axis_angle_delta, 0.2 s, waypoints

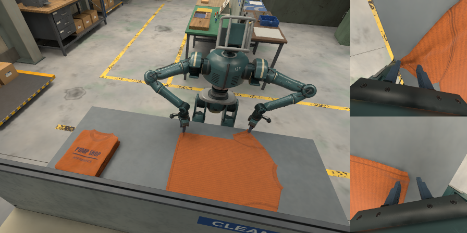R 306 -241 849, -1 0 -100, -89 -45 0, 42. L 211 264 851, -1 -1 -100, 88 -47 0, 42. Base. Camera 1263 -160 1906, -71 -10 -70, -17 98 3

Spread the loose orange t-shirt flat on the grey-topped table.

right position: 0.0 -0.1 0.0; rotation: 0.00 0.00 -1.00 8.0
left position: -0.1 0.0 -0.1; rotation: 0.06 0.00 1.00 8.0
base: 0.0 0.0 0.0
